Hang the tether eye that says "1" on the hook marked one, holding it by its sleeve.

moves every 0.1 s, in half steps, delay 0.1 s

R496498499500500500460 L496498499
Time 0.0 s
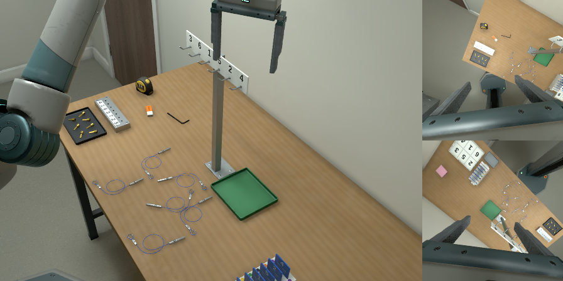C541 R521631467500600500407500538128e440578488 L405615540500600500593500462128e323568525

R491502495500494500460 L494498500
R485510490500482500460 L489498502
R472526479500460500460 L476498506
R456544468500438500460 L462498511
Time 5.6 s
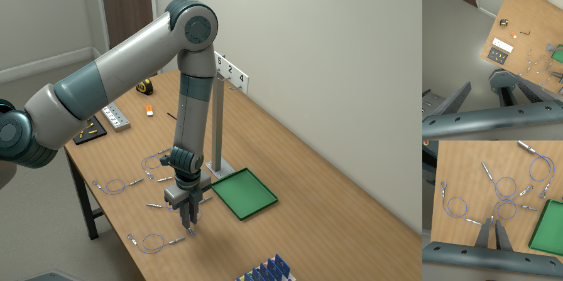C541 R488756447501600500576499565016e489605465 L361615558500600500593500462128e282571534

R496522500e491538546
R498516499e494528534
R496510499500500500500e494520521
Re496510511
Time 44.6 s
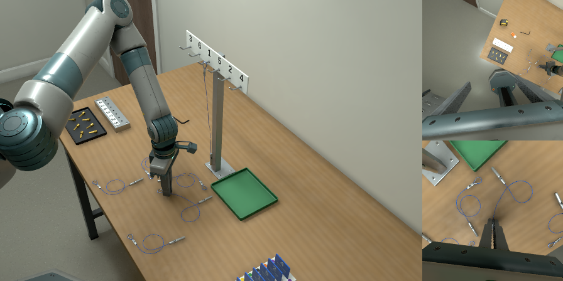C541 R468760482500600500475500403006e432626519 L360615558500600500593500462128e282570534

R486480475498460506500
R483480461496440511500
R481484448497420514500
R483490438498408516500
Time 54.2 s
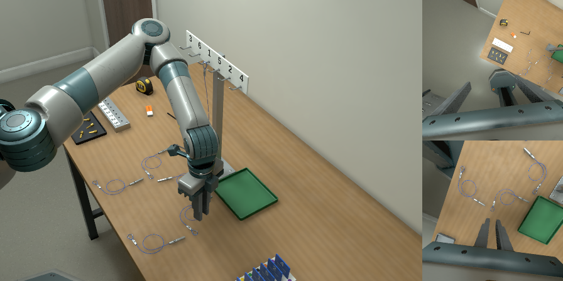C541 R497737440500600500563500578018e459641510 L360615558500600500593500462128e282570534

hold
hold
hold
hold
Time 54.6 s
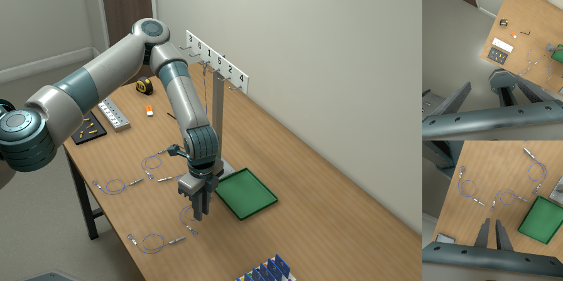C541 R497737440500600500563500578018e459641510 L360615558500600500593500462128e282570534

hold
hold
hold
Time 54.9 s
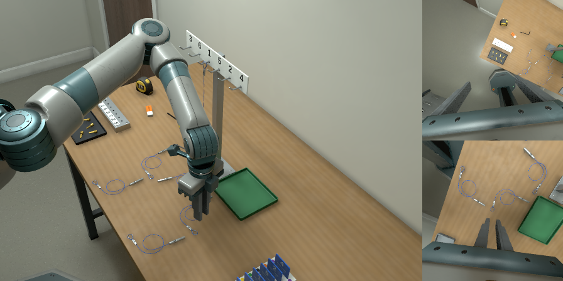C541 R497737440500600500563500578018e459641510 L360615558500600500593500462128e282570534

hold
hold
hold
hold
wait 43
done
